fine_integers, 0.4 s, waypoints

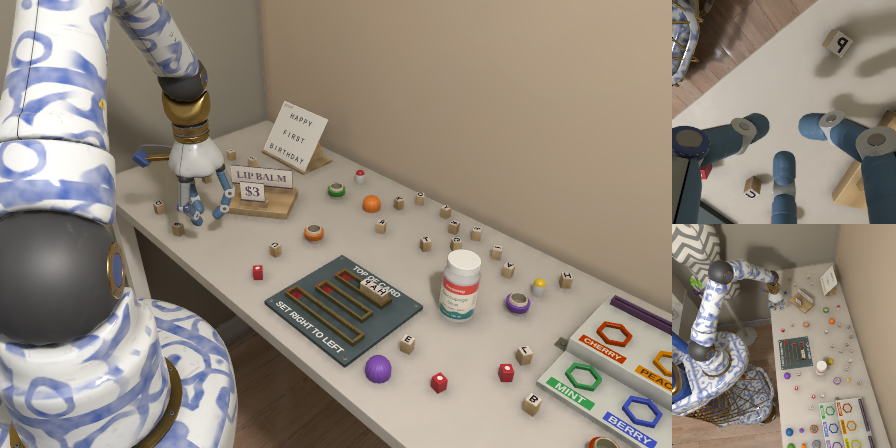R 506 211 807, 0 -1 -100, 100 4 0, 26, tips 0 -21 147, 18 10 146, -18 11 147. Base. Camera -165 -361 1361, 75 34 -56, 42 -91 0
50645,21083,80659,21777,22598,-93,2638,0,-2113,14704,1835,1048,14640,-1833,1086,14697,0,0,0

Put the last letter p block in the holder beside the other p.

50780,28677,78708,21995,22357,-4,2536,0,-2218,14654,1943,1097,14638,-1940,1135,14645,0,2,1
